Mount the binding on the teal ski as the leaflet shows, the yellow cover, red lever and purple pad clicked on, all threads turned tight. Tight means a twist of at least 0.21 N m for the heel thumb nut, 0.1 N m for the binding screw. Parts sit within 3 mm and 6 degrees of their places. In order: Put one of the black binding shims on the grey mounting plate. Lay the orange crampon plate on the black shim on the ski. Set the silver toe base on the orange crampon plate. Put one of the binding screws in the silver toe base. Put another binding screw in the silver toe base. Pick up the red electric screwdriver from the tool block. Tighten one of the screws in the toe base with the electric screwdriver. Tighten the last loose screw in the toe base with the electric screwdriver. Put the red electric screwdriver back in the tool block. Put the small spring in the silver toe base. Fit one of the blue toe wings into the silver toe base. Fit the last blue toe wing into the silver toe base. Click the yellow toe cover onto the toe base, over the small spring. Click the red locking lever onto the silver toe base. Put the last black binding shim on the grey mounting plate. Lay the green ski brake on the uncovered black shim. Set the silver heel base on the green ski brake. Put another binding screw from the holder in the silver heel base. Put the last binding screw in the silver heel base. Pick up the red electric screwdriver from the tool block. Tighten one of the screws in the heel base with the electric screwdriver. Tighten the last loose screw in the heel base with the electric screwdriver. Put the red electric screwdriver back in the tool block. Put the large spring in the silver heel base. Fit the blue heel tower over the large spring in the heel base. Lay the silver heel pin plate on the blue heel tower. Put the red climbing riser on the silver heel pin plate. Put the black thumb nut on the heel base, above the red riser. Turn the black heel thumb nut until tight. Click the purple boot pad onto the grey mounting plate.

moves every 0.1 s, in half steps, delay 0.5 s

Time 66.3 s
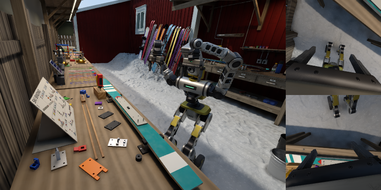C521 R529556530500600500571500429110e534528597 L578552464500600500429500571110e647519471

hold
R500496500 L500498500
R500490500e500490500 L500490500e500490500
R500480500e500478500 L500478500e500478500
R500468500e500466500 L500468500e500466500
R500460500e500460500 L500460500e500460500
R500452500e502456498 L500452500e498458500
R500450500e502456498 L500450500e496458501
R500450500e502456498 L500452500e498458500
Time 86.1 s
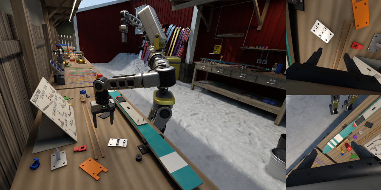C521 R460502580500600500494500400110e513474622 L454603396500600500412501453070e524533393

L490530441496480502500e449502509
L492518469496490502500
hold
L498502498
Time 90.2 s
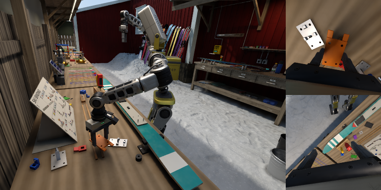C521 R460502580500600500494500400110e513473622 L453615387499600500437499422057e521533393

L511482636502516498500
Re502500500 L511482634502516498500e417490517
L513484633502516500500e405484526
L513484633500514500500e388484539
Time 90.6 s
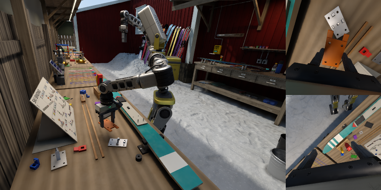C521 R460502580500600500494500400110e513473622 L456609415500600500429499430057e521532393

L513488635502514498500e376486558
L511492634502514500500
L511494630502512500500
L512496623502510500500
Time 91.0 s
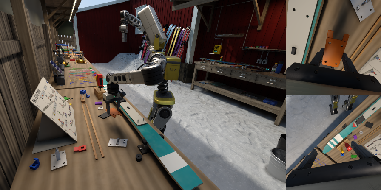C521 R460502580500600500494500400110e513473622 L459605444500600500421500439057e508531395

L509500604502510500500
L506502582502508500500e441500574
L505506556
L502506534500502500500
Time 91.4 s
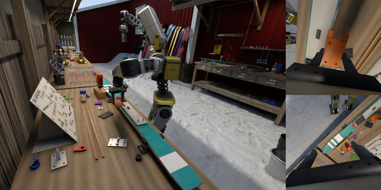C521 R459502580500600500494500400110e513474621 L462602473500600500415500448057e482528407

L500504514
hold
hold
hold
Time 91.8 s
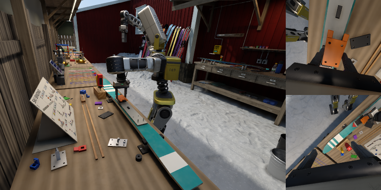C521 R459502580500600500494500400110e513473621 L464602495500600500411501454057e464529425

L495500509
L490502517
L489508522
L490514519
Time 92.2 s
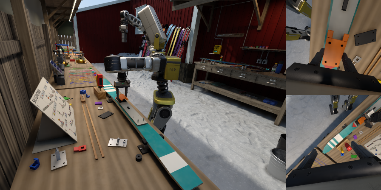C521 R460502580500600500494500400110e513473622 L464603500500600500411501455057e461529430

L496516513
L499516504
L500518500
L500518500
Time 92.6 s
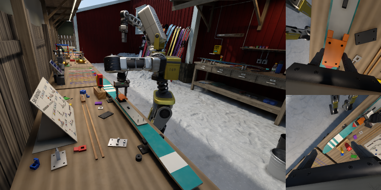C521 R460502580500600500494500400110e513473622 L463603502501600500411501455057e460530433

L500512500
hold
hold
hold
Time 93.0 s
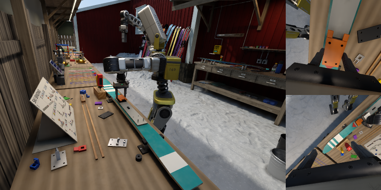C521 R460502580500600500494500400110e513473622 L462607504500600500411501455057e459532435

L500500500500500500510
L500500500500500500508
hold
hold
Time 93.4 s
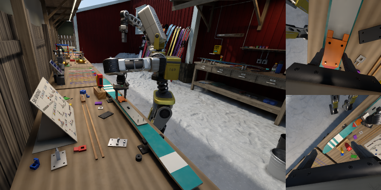C521 R460502580500600500494500400110e513473622 L462609504500600501411501455057e459533435

L500496500
L500488500
L502476482500496500500
L504462451500486500500
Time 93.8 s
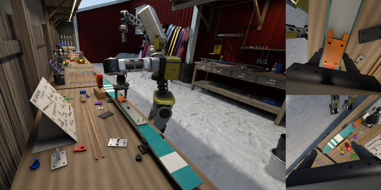C521 R460502580500600500494500400110e513473622 L462609504500600501411501455065e459533435

L507460416500476500500
L511472386500470500500e585478390
L513486369498466500505e608490385
L515494367498462500500e627502393
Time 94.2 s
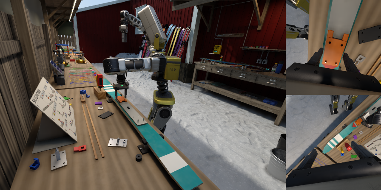C521 R459502581500600500494500400110e513473622 L462607503500600500411501454065e459532433

L515502367500460500500e643510407
L513506365500460500500
L515510365498460498500
L513514365498458498500
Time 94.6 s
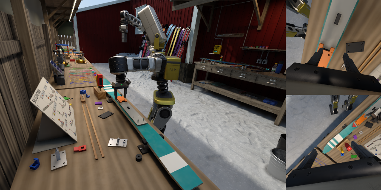C521 R459502580500600500494500400110e513473622 L464601484500600501421501439067e470528418

L513516365498458500500e635522487
L513520365498458500500
L513524367500460500500
L513528369500462500500
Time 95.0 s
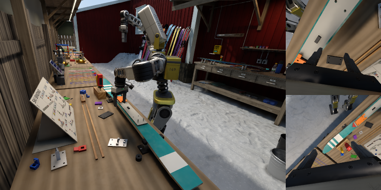C521 R460502580500600500494500400110e513473622 L467601452500600501445501417070e508530395

L512534377498466500500e545508508
L510540392498472500500e527504505
L507538416498478500500e510504503
L506532449498486500500
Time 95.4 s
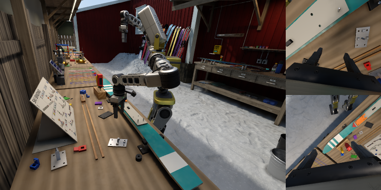C521 R460502580500600500494500400110e513473622 L470605424500600501473501404070e533534393

L501518476498492500500
L501508492
L500502498
hold
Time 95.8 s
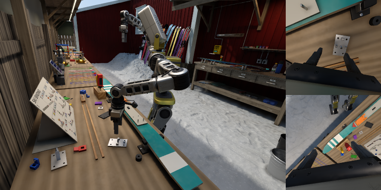C521 R460502580500600500494500400110e513473622 L472613401500600501494501400070e540535394

hold
L500512498
L499526496
L500540498
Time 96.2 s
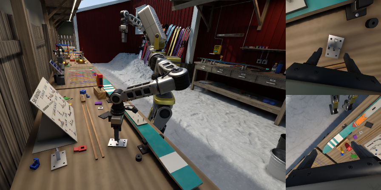C521 R460502580500600500494500400110e513473622 L472616397500600500498500400070e540535394

L500548500
L498544500
L498534500
L500518500
hold
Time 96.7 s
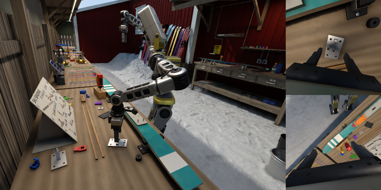C521 R460502580500600500494500400110e513473622 L472619397500600500498500400070e537535393

hold
L500500500500498500460
L500500500500498500460
L500500500500500500460
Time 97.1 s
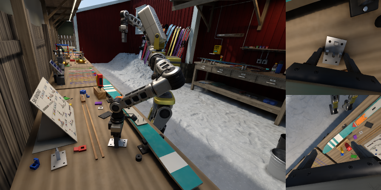C521 R459502580500600500494500400110e513473622 L472628397500600500497500400070e532534393

L500500500500500500490
L500500500500500500490
L500500500500500500490
hold
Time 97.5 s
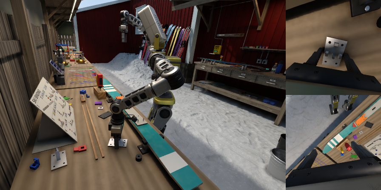C521 R460502580500600500494500400110e513473622 L472628397500600500498500400057e533534393

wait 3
L500494500
L500486502500504500500
L498474512500518500500
L495464527500534500500
L494458545500552500500
L494458559500564500500
L493462568500570500500
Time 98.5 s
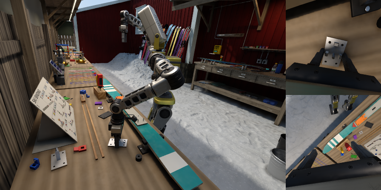C521 R459502580500600500494500400110e513473622 L472628397500600500498500400057e533534393

L491468572500572500500
L491472572500574500500
L491472570502574500500
L493474568502574500500
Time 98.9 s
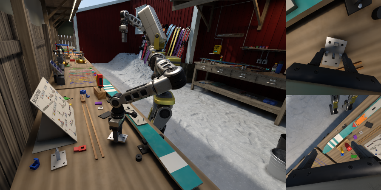C521 R460502580500600500494500400110e513473622 L471621402500600500475500403057e535534393

L492478566500574500500
L492480566500574500500
L492480566500576500500
L492480566500576500500
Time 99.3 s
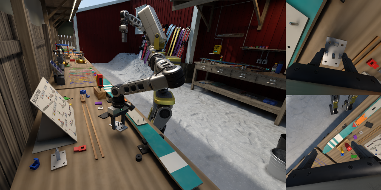C521 R460502580500600500494500400110e513473622 L470613419499600500424499435057e531532393

L492482564500574500500
L492482564500574500500
L494482563500574498500
L492484564500574500500
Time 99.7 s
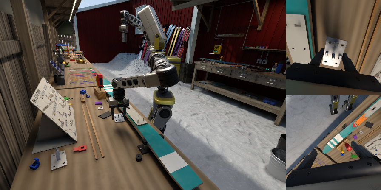C521 R460502580500600500494500400110e513473622 L468609432500600500402500478057e525532392

L492486564500574500500e430492517
L492486564500574500500e426486522
L492486566502574500500e429488527
L492486566502574500500e432490533
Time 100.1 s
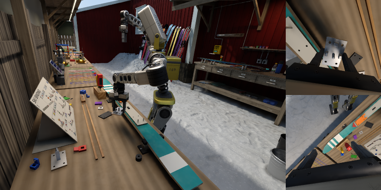C521 R460502580500600500494500400110e513473622 L467605445499600500406500533057e514532393

L490486566500574500500
L493488568500574500500
L493490569500574500500
L491492570500574500500
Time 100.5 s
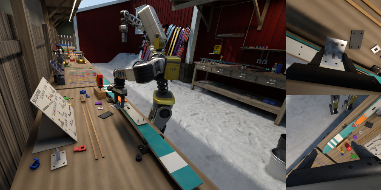C521 R460502580500600500494500400110e513473622 L465601461500600500443500582057e495530399

L491492572500576500500e435490557
L491494574502576500500e439488562
L492496576502574500500e442490570
L490502576500572502500e445494576
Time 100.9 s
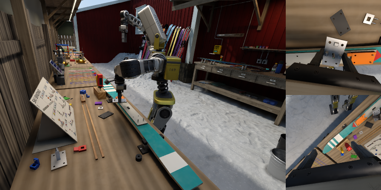C521 R459502580500600500494500400110e513473622 L464599475500600500495500600057e480528409

L491506574500568502500
L494512563500556500500
L494516551500544500500
L496516533502532500500
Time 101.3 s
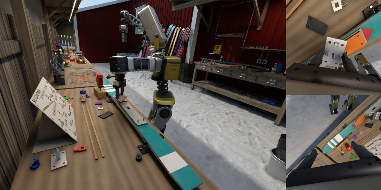C521 R459502580500600500494500400110e513473621 L462598489500600500543500590057e469527419

L498514518502520500500
hold
L498502502
hold
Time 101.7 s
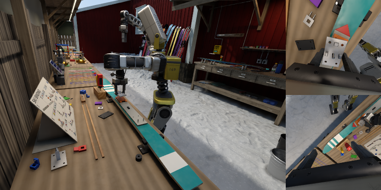C521 R459502580500600500494500400110e513473622 L460599505500600500583500556057e458527437

hold
L505500491
L508502483
L509510479
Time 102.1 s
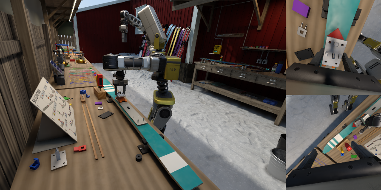C521 R460502580500600500494500400110e513473622 L460602509500600501589500545057e457529439

L512516480
L507518489
L501516496
L500514500
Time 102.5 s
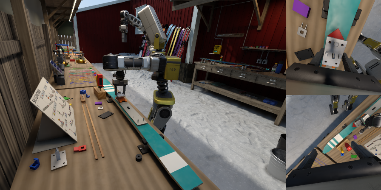C521 R459502580500600500494500400110e513473622 L460602508500600501589500545057e457529437

L500512500
hold
L500502500
hold
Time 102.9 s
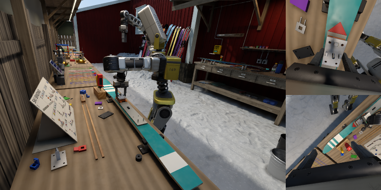C521 R460502580500600500494500400110e513473622 L462605505500600501589500546057e458531435

hold
L500500500500500500510
L500500500500500500508
hold
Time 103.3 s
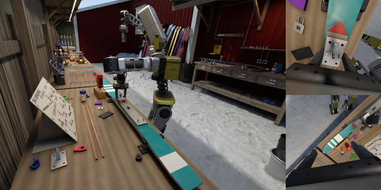C521 R460502580500600500494500400110e513473622 L462607505500600500589500545057e458532435

hold
L500496500
L500492500
L500480500
L500468500
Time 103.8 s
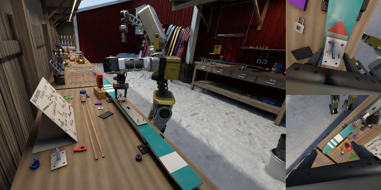C521 R460502580500600500494500400110e513473622 L462607505500600500589500545065e458532436

L496444497500492500500
L487416492500478500500
L474412483500466500500
L460434473500464500500
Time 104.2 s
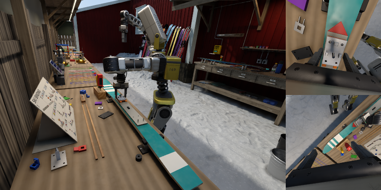C521 R460502580500600500494500400110e513473622 L462606505500600500589500545065e458531436

L458468473500470500500
L471500481498482498500
L487512490498492500500e502496500
L496510497e502494498
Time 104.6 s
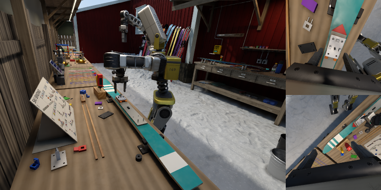C521 R460502580500600500494500400110e513473622 L459590503500600500582500558065e461523432

hold
L500500500500500500500
hold
B500500503
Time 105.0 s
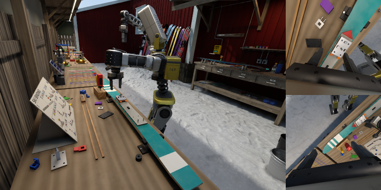C521 R459502580500600500494500400110e513473622 L453587499500600500572500569065e463521428

B500500511
B500500522
B500500534
R500500498 L500500498 B500500544
B500500554
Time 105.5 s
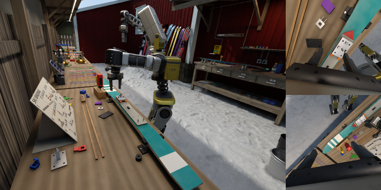C521 R460502580500600500494500400110e513473621 L453588499500600500572500570065e463521428

R500500498 B500500562
B500500569
R500500498 L500500498500498500500 B500500574
B500500578
